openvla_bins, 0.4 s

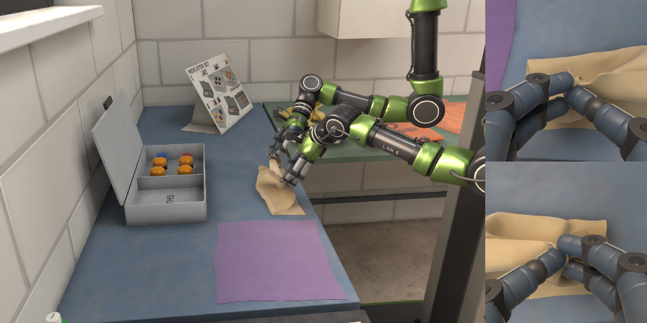R 102 -25 1306, -53 79 31, -7 -41 91, 0, tips 0 -9 144, 12 2 145, -12 2 145. L 124 50 1137, -52 80 31, -7 -40 91, 0, tips 0 9 144, 12 -3 145, -12 -4 146. Base. Camera 594, -1 -91 -41

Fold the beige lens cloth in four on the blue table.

138 141 134 127 125 135 0 128 128 128 128 128 128 128 128 128 137 141 134 128 124 136 0 128 128 128 128 128 128 128 128 128 128 128 128
